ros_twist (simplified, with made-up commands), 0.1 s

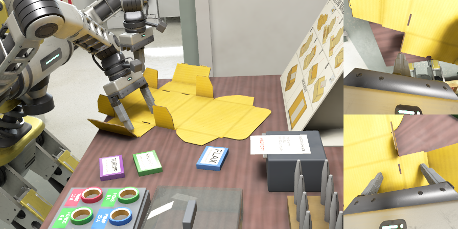R 373 -55 837, 39 -12 -91, -30 -95 0, 102. L 298 188 885, 0 0 -100, -30 -96 0, 0. Base. Camera 793 -1135 1377, -27 86 -42, 96 25 -9

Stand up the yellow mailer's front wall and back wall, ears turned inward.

right_twist: {linear: {x: 0.000, y: 0.000, z: 0.000}, angular: {x: 0.00, y: 0.00, z: 0.00}}
right_gripper: {position: 0.102}
left_twist: {linear: {x: 0.067, y: -0.022, z: 0.030}, angular: {x: 0.00, y: 0.00, z: 0.00}}
left_gripper: {position: 0.000}
cmd_vel: {linear: {x: 0.000, y: 0.000}, angular: {z: 0.00}}
